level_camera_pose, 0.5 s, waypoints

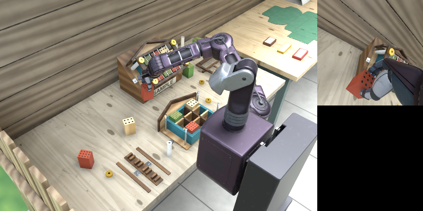R -56 897 1115, -1 100 1, -38 -1 93, 34, tips 12 14 105, 21 60 106, 5 61 106, -8 33 49, -18 33 44. Base. Camera 1076, 0 67 74, 100 0 0
R486724529499600501462499593034t500500500i500500500m500500500r500500500l500500500 B500500500

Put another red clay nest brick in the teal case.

R517724519500600499437500578019t501519496i499490498m499490497r500501498l500501499
